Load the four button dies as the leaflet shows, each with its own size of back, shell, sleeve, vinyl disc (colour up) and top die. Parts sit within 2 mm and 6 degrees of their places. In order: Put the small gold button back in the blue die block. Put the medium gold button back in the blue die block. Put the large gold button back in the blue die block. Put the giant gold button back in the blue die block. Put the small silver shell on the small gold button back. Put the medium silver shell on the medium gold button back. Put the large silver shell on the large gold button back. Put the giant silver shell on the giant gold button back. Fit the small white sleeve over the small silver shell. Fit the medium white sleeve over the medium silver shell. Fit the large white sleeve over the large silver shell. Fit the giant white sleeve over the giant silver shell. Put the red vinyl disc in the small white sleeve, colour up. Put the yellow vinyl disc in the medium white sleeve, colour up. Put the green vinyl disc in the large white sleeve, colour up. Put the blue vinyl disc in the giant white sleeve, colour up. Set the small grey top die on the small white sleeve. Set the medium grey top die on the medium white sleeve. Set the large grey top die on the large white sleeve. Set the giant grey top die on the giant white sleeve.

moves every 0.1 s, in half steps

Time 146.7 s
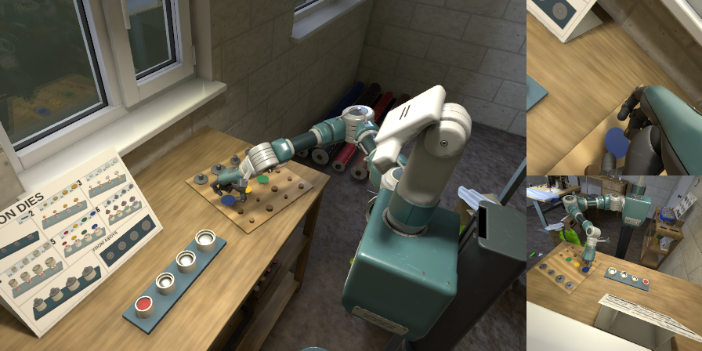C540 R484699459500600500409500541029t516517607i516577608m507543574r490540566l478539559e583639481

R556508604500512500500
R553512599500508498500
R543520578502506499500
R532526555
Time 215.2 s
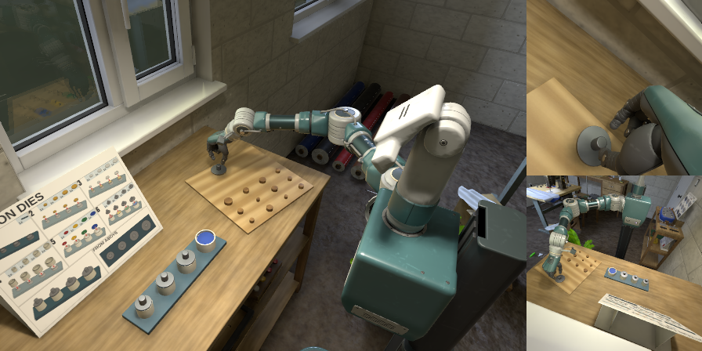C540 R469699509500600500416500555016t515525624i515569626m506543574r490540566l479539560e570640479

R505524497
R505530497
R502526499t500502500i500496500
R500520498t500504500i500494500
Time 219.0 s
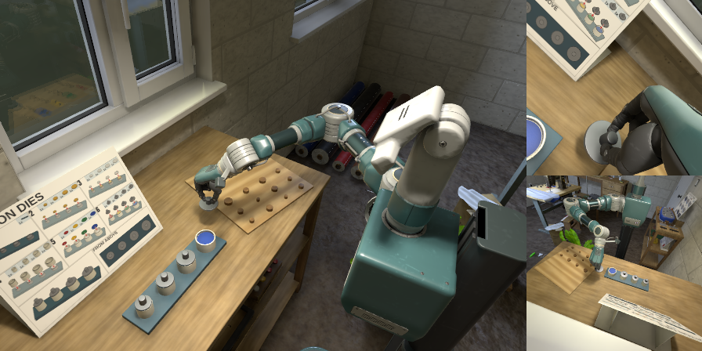C540 R468689445500600501407499536006t515531624i516559625m506545563r490543556l478542551e562637477

R497496382498492500500
R499498401500494500500
R498498423500494500500
R500498457
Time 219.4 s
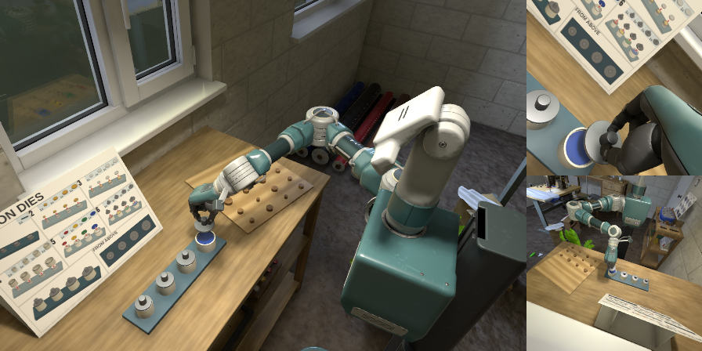C540 R467688424500600501405500531006t515531624i516559625m506545563r490543556l478542551e550638473

hold
hold
hold
hold
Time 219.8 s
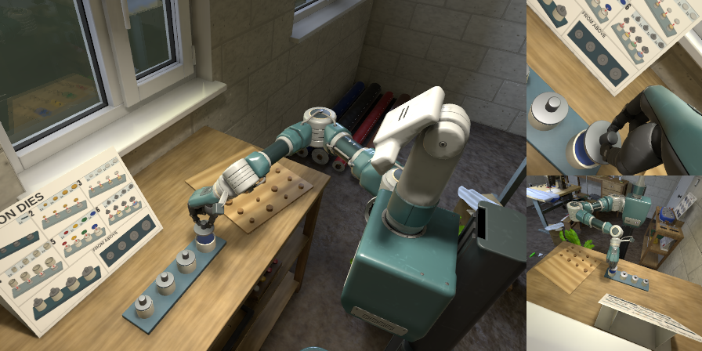C540 R467689421500600500405500530006t515531624i516559625m506545563r490543556l478542551e549638472

R501498496
hold
R501500496
hold
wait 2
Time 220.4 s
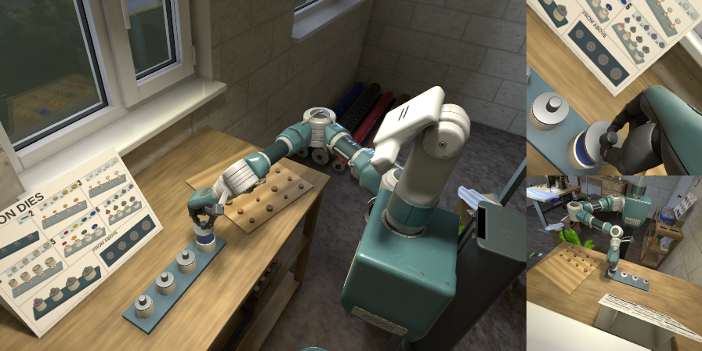C540 R467689420500600500404500530006t515531624i516559625m506545563r490543556l478542551e549638472

R503514497
R504532499
R504538499
R502530499
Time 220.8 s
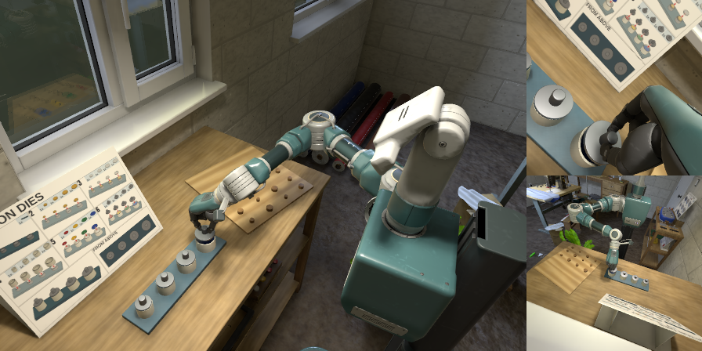C540 R467695421500600500405500530006t515531624i516559625m506545563r490543556l478542551e550641472

R501522496
R501518496t501511497i502490496
R500510498t500504499i500496499
R502508499t500499500i500501500
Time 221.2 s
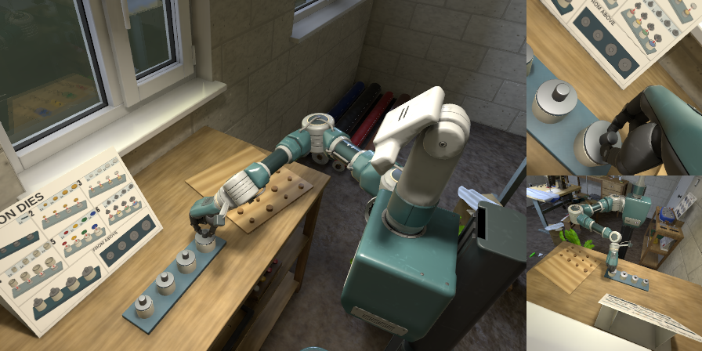C540 R467698420500600500404500530007t515531624i516560626m506545563r490543556l478542551e550643472

Rt500499500i500501500
Rt500498500i500502500
Rt500498500i500502500
Rt500495500i499506500m500500502r500499501l500499501
Rt500496500i499506500r500497503
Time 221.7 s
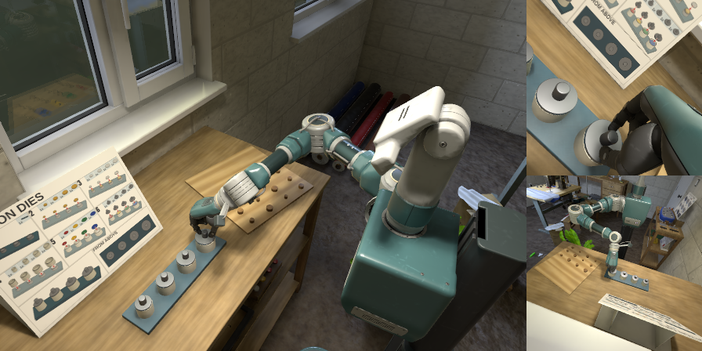C540 R467699421500600500405500530011t515528624i516563626m506545563r490542556l478541551e550643472

Rt500499501m500499507r500498506l501498505
Rm500499504l501499504
Rt500501500m500499507
Rm500500505r500500502l501499503
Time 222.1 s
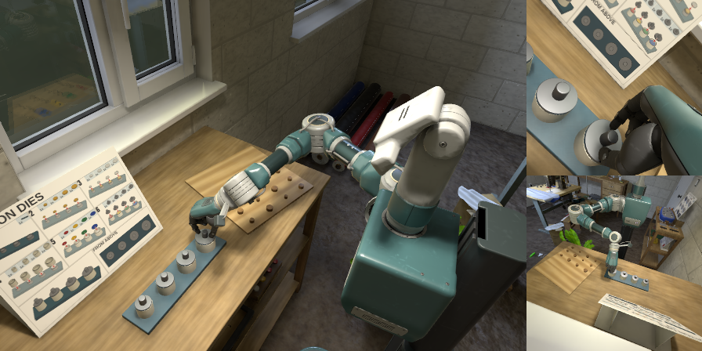C540 R467699421500600500405500530014t515526625i515568626m507543570r490540562l479540555e550643472

R500498498m500500505r500500502
Rr500500502l500499503
Rr500500502
Rr500500502
Rl500501501
R500488498t500494500i500505500r500500501
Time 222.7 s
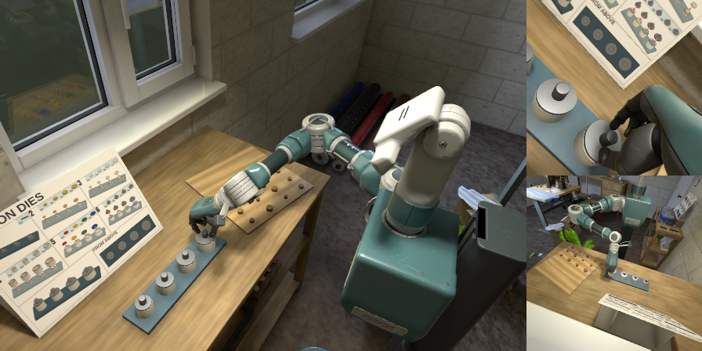C540 R467699421500600500405500530014t515526624i515568626m507543574r490540565l478539559e550643472

R500470498t500489500i500510500
R503446497t500484500i500515500
R505424495
R516414492
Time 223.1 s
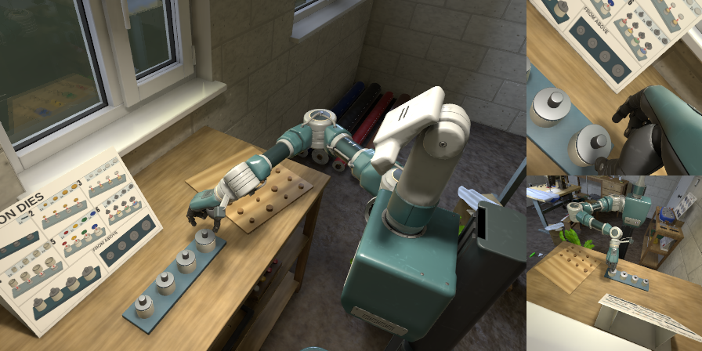C540 R468689421500600500405500530036t515512624i515582626m507543574r490540566l478539559e550638473

R532412485
R553426478
R568442473
R569462471
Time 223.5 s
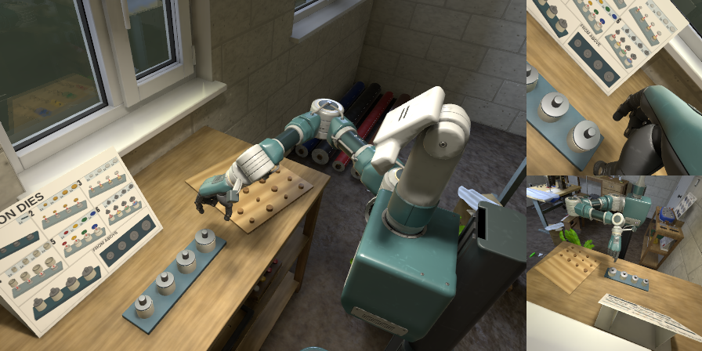C540 R477674417500600500404500530039t515509624i515584626m507543574r490540566l478539559e554631474

R559478475
R539490483
R519496490
hold
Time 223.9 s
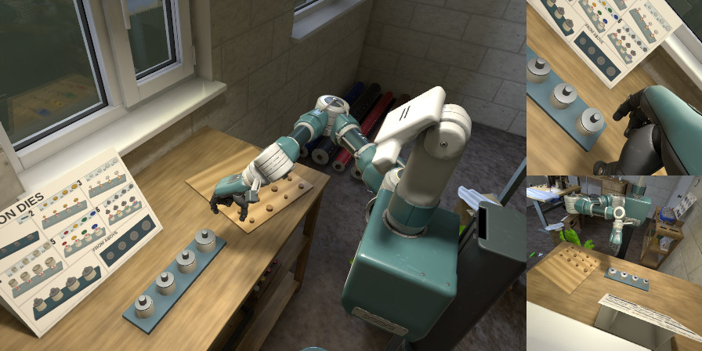C540 R486671414500600500404500530039t515509624i515584626m507543574r490540566l478539559e556629475

hold
hold
hold
hold
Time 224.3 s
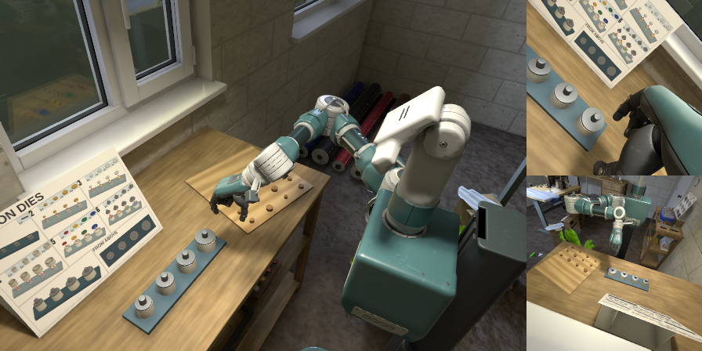C540 R486671414500600500404500530039t515509624i515584626m507543574r490540566l478539559e556629475

hold
hold
hold
hold
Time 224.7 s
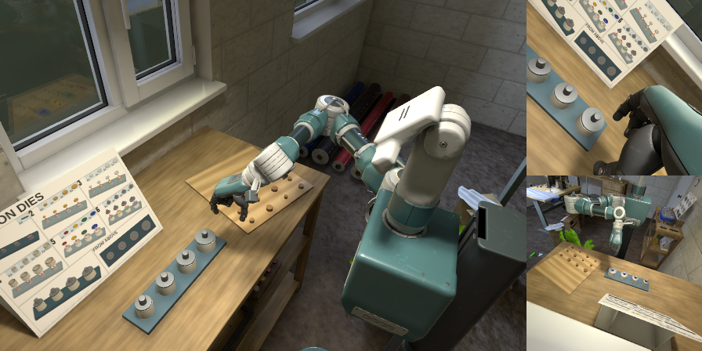C540 R486671414500600500404500530039t515509624i515584626m507543574r490540566l478539559e556629475

done
